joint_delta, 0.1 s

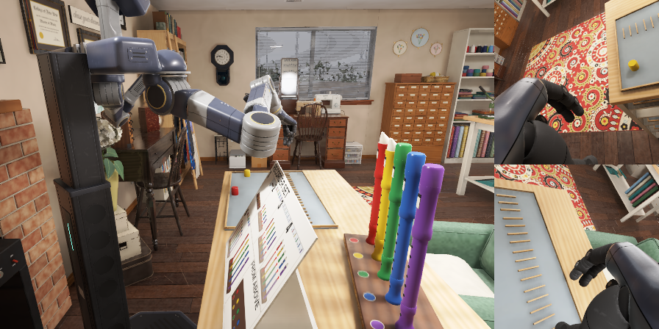R joints 72 74 -76 111 57 -79 37, 487 -300 250, 0 -1 -100, 100 -5 0, 52, tips 15 13 124, 23 80 125, 7 80 125, -10 40 66, -21 39 59. L joints 61 68 -48 115 70 -101 16, 444 247 329, 0 0 -100, -94 34 0, 50, tips 15 -15 124, 23 -79 126, 7 -79 125, -10 -41 66, -21 -39 59. Torso joints 674. Base. Camera -386 -968 496, 69 67 -29, 69 -72 -1

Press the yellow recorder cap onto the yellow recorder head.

R403483468470443514554501t500500500i500501500m500500500r500500500l500500500 L501498499501499501499499t500500500i500500500r500500499l500500500
